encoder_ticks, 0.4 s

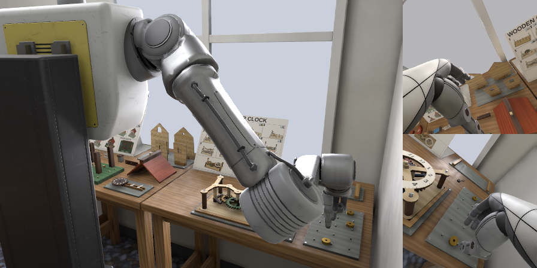R joints -33 43 13 111 41 -46 8, 327 -605 88, 0 0 -100, 99 -17 0, 33, tips 15 26 134, 26 75 135, 7 75 135, -11 44 71. L joints 80 66 -88 122 47 -65 87, 649 201 370, 0 0 -100, -100 0 0, 104, tips 9 10 133, 25 -112 135, 6 -113 135, -11 -113 131. Torso joints 911. Base. Camera -565 -525 607, 90 32 -29, 33 -94 -2
1675,2532,2193,3313,2516,1526,2137,33,15,26,134,26,75,135,7,75,135,-11,44,71,2953,2800,1044,3440,2580,1304,3042,104,9,10,133,25,-112,135,6,-113,135,-11,-113,131,911,0,0,2048

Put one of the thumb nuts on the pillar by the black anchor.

1687,2512,2192,3298,2507,1523,2119,33,14,27,134,26,76,135,6,76,135,-11,44,71,2953,2800,1044,3440,2580,1304,3042,104,9,10,133,25,-112,135,6,-113,135,-11,-113,131,910,0,0,2048
